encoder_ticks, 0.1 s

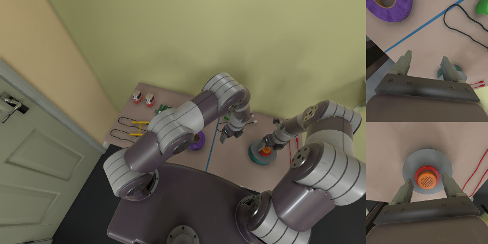R joints 18 41 48 69 -1 22 142, 440 -311 85, -1 0 -100, 36 -93 0, 75. L joints -39 61 4 86 0 29 -93, 419 -100 130, -1 0 -100, 75 -66 0, 75. Torso joints 836. Base. Camera 7 18 895, 48 15 -86, 30 -95 0
2248,2513,2596,2830,2042,2303,3658,75,1607,2738,2093,3029,2053,2381,993,75,836,0,0,2048

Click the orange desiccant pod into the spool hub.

2248,2480,2595,2851,2043,2316,3658,75,1607,2737,2094,3030,2053,2380,993,75,836,0,0,2048
